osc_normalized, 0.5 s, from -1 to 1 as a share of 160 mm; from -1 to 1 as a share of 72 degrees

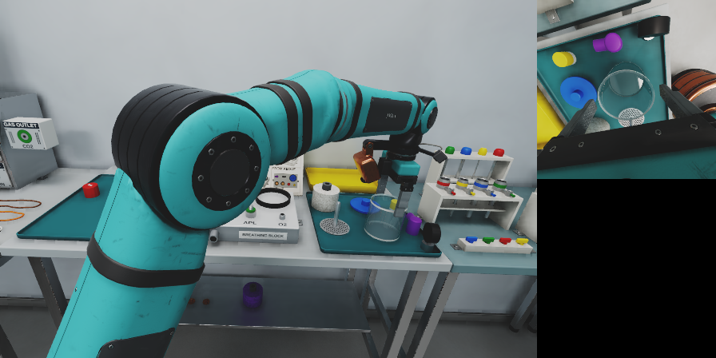R 424 -744 104, 0 0 -100, -95 31 0, 110. Camera -76 -241 436, 86 -29 -41, -30 -95 4

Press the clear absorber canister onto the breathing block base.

[0.004, 0.001, -0.087, 0.000, 0.000, 0.000, -1.00]
